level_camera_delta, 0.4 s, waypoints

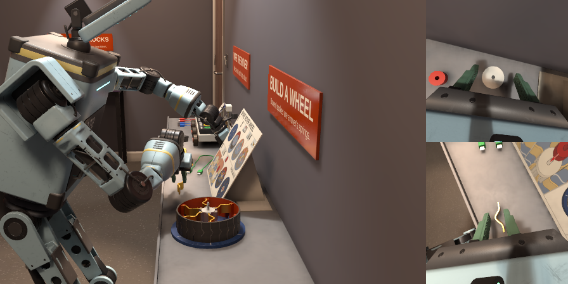R -125 582 1606, 7 86 51, 99 1 -16, 30. L 111 583 1968, 61 79 3, 8 -2 -100, 78. Camera 630, 0 27 96, 100 0 0

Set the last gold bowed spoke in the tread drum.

R500526500500500500500 L500500500
